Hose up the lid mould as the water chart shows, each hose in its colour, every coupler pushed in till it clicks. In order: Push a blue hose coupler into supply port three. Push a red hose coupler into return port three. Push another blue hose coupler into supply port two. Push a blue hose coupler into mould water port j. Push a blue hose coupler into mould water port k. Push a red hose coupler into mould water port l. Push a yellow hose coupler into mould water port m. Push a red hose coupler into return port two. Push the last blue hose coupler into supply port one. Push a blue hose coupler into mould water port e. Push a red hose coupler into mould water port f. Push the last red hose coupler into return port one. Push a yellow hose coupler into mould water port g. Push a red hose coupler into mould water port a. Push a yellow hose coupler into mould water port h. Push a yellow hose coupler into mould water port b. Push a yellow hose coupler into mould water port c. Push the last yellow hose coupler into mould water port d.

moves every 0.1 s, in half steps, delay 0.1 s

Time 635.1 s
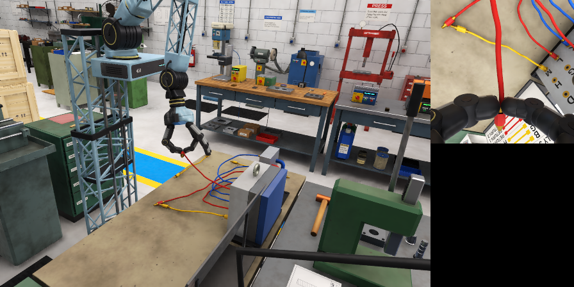C523 R483619497517594472598483505000t500485658i530595676m500509661r470595676e476440538

R573458533505464495500
R575470541506466493500
R575484548506464493500
R574500555505464495500
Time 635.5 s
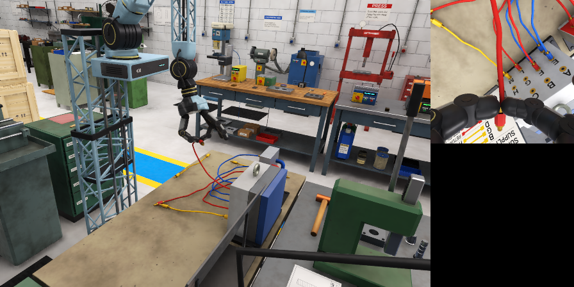C523 R499609504527594480593480531000t500485658i530595676m500509661r470595676e467432540

R570516561507464495500
R565534566507464495500
R559546564505464495500
R553556567507464497500
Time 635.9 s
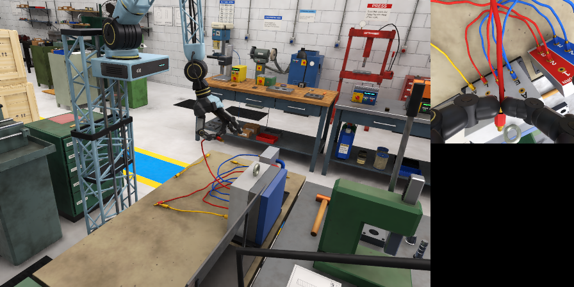C523 R514612517533594492581476554000t500485658i530595676m500509661r470595676e469435537

R553562567507466497500
R551566565507466497500
R554568561507468497500
R558568554505472497500
